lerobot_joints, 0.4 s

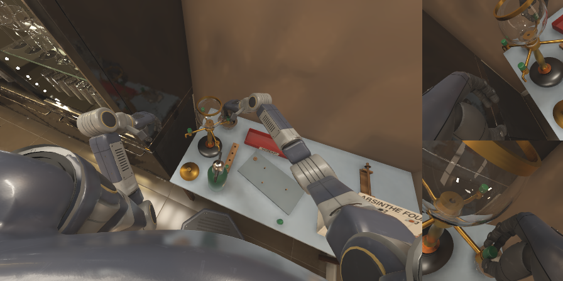R joints 4 48 -49 50 52 -51 -27, 611 29 248, 1 4 -100, 63 78 4, 15, tips 14 32 124, 24 62 126, 6 62 125, -10 43 56, -22 42 51. L joints 65 7 -31 122 29 -98 -32, 385 313 353, 0 0 -100, -98 19 0, 36, tips 15 -21 124, 23 -72 126, 6 -72 125, -10 -41 66, -21 -39 60. Torso joints 781. Base. Head 12 60. Camera 100 15 886, 49 10 -86, 21 -98 0
{"right_j1.pos": 4.3, "right_j2.pos": 48.4, "right_j3.pos": -49.0, "right_j4.pos": 49.5, "right_j5.pos": 51.7, "right_j6.pos": -50.7, "right_j7.pos": -26.5, "right_grip.pos": 16, "right_thumb_x.pos": 14.4, "right_thumb_y.pos": 32.1, "right_thumb_z.pos": 124.2, "right_index_x.pos": 24.4, "right_index_y.pos": 62.2, "right_index_z.pos": 125.5, "right_middle_x.pos": 6.3, "right_middle_y.pos": 62.0, "right_middle_z.pos": 125.0, "right_ring_x.pos": -9.8, "right_ring_y.pos": 42.7, "right_ring_z.pos": 55.9, "right_little_x.pos": -21.9, "right_little_y.pos": 41.6, "right_little_z.pos": 51.0, "left_j1.pos": 64.8, "left_j2.pos": 7.4, "left_j3.pos": -31.1, "left_j4.pos": 121.7, "left_j5.pos": 28.6, "left_j6.pos": -97.9, "left_j7.pos": -32.2, "left_grip.pos": 38, "left_thumb_x.pos": 15.0, "left_thumb_y.pos": -20.8, "left_thumb_z.pos": 123.9, "left_index_x.pos": 23.3, "left_index_y.pos": -72.2, "left_index_z.pos": 125.5, "left_middle_x.pos": 6.1, "left_middle_y.pos": -72.3, "left_middle_z.pos": 125.3, "left_ring_x.pos": -9.7, "left_ring_y.pos": -40.6, "left_ring_z.pos": 65.6, "left_little_x.pos": -20.9, "left_little_y.pos": -39.3, "left_little_z.pos": 59.5, "t1.pos": 781.0, "forward.pos": 0.0, "left.pos": 0.0, "turn_left.pos": 0.0, "pan.pos": 11.9, "tilt.pos": 59.7}

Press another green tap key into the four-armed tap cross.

{"right_j1.pos": 4.9, "right_j2.pos": 48.6, "right_j3.pos": -49.0, "right_j4.pos": 51.2, "right_j5.pos": 51.3, "right_j6.pos": -52.2, "right_j7.pos": -25.6, "right_grip.pos": 38, "right_thumb_x.pos": 14.4, "right_thumb_y.pos": 21.1, "right_thumb_z.pos": 124.1, "right_index_x.pos": 24.3, "right_index_y.pos": 73.1, "right_index_z.pos": 125.5, "right_middle_x.pos": 6.3, "right_middle_y.pos": 74.9, "right_middle_z.pos": 125.0, "right_ring_x.pos": -9.8, "right_ring_y.pos": 39.7, "right_ring_z.pos": 58.9, "right_little_x.pos": -21.9, "right_little_y.pos": 40.6, "right_little_z.pos": 54.0, "left_j1.pos": 64.8, "left_j2.pos": 7.4, "left_j3.pos": -31.1, "left_j4.pos": 121.6, "left_j5.pos": 28.6, "left_j6.pos": -97.9, "left_j7.pos": -32.2, "left_grip.pos": 38, "left_thumb_x.pos": 15.2, "left_thumb_y.pos": -20.9, "left_thumb_z.pos": 123.9, "left_index_x.pos": 23.3, "left_index_y.pos": -72.3, "left_index_z.pos": 125.5, "left_middle_x.pos": 6.2, "left_middle_y.pos": -72.4, "left_middle_z.pos": 125.2, "left_ring_x.pos": -9.8, "left_ring_y.pos": -40.7, "left_ring_z.pos": 65.4, "left_little_x.pos": -21.4, "left_little_y.pos": -39.2, "left_little_z.pos": 59.2, "t1.pos": 781.0, "forward.pos": -0.1, "left.pos": 0.0, "turn_left.pos": 0.0, "pan.pos": 12.0, "tilt.pos": 59.7}
